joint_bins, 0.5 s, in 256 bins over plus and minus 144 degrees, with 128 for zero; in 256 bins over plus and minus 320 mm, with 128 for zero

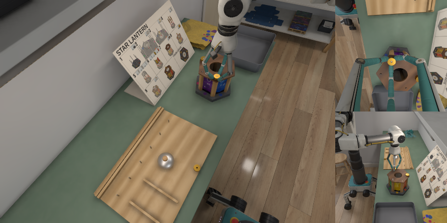R joints 74 83 -75 102 -93 88 -128, 431 -442 153, -1 0 -100, 83 -56 -1, 20, tips 0 -15 199, 16 8 199, -15 8 199. Torso joints 371. Base. Camera 312 67 706, 33 -41 -85, -86 -51 -8

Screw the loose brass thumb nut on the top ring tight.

129 128 127 128 129 127 184 7 128 129 127 126 128 127 130 127 127 128 128 128 128
